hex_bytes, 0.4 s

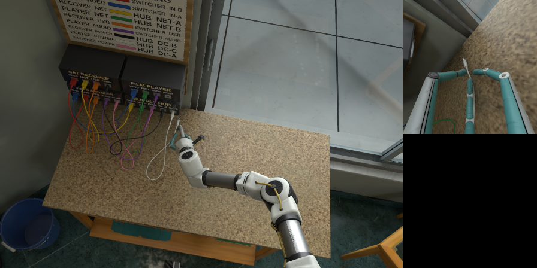R 16 1385 685, -15 64 75, 12 77 -63, 17, tips 0 -15 200, 13 8 199, -13 8 199. Base. Camera 1419, 8 89 44, 100 -8 0

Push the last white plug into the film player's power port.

7E375B927800800800E72800800800800800800800800800800800800
